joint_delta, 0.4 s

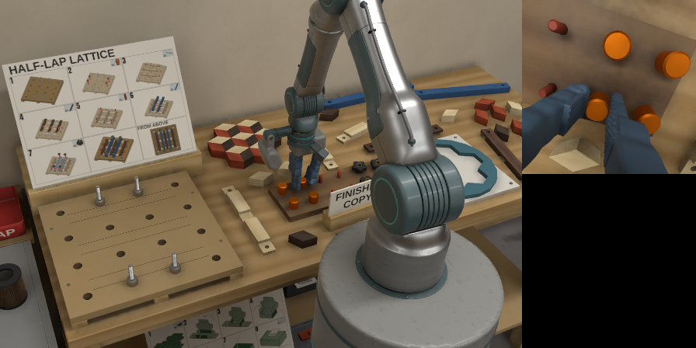R joints 4 45 116 0 19 -4, 507 -32 35, 0 0 -100, -1 100 0, 24. Torso joints 298. Base. Camera -657 631 1077, 72 -34 -60, -41 -91 2

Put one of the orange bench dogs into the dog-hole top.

R499472506500521501495 B500500500
